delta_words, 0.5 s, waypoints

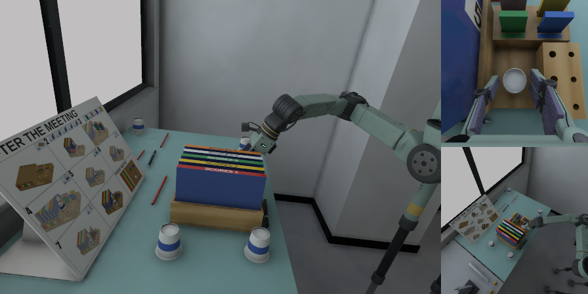R 109 412 763, -47 88 2, 4 0 100, 56. Base. Camera 1269, 4 41 91, 99 -10 0

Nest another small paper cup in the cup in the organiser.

R right 1 up 20 away 8 tipnear 1 cw 3 open 1 B500500500
